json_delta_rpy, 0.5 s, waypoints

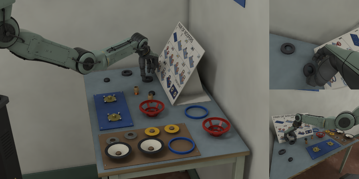R 832 -227 36, 0 0 -100, 100 -2 0, 67, tips 20 13 149, 30 99 151, 8 99 150, -13 49 80. Base. Camera -947 -1022 999, 79 39 -48, 42 -91 -5

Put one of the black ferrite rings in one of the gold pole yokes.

{"arm": {"position": {"x": -0.2, "y": 0.7, "z": -19.1}, "rotation": {"roll": -0.1, "pitch": 0.1, "yaw": 4.0}, "thumb": {"thumb_x": 0.1, "thumb_y": -0.2, "thumb_z": 0.0}, "index": {"index_x": 0.0, "index_y": 0.2, "index_z": 0.0}, "middle": {"middle_x": 0.0, "middle_y": 0.1, "middle_z": 0.0}, "ring": {"ring_x": 0.0, "ring_y": 0.0, "ring_z": 0.1}}, "base": {"forward": 0.3, "left": 0.0, "turn_left": 0.0}}
